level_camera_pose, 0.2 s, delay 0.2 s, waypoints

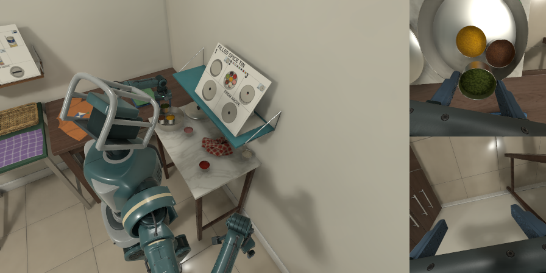R 142 880 265, 14 99 9, -51 0 86, 110. L -266 973 1166, -1 100 7, -98 0 -19, 61. Base. Camera 1084, 1 74 67, 100 -1 0
R536720316514599509449500586110 L434743541499600507402500481061 B500500500

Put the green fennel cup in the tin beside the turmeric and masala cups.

R536720316515598509449500586110 L434744543499600507402500481055
